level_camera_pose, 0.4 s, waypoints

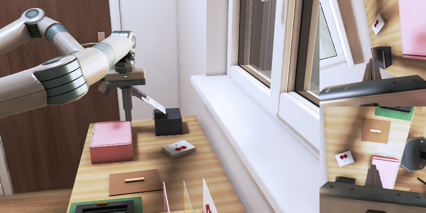R -127 434 1078, 0 100 0, -100 0 -9, 0. L -87 425 1269, 82 57 4, -57 82 -2, 0. Base. Camera 1352, -2 35 94, 100 5 0
R468609520500600500400500491000 L478606567582557504443582498000 B500500500

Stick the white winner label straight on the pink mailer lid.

R470609528 L452607546582557507443582496000
